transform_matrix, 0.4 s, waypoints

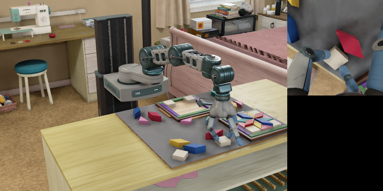R 785 86 44, 10 -1 -99, 9 100 0, 36, tips 0 -28 158, 124 0 138, 0 27 158, -124 0 138. Base. Camera 1927 -815 825, -83 40 -38, 44 90 -3
matrix: -0.990 0.090 0.105 0.785 0.090 0.996 -0.010 0.086 -0.105 -0.001 -0.994 0.044; gripper: 0.036; thumb: 0.000 -0.028 0.158; index: 0.124 0.000 0.138; middle: 0.000 0.027 0.158; ring: -0.124 0.000 0.138
base: 0.000 0.000 0.000

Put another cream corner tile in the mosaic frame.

matrix: -0.989 0.100 0.106 0.785 0.099 0.995 -0.011 0.086 -0.106 0.000 -0.994 0.044; gripper: 0.012; thumb: 0.000 -0.019 0.158; middle: 0.000 0.020 0.158; ring: -0.123 0.000 0.138
base: 0.001 0.000 0.000
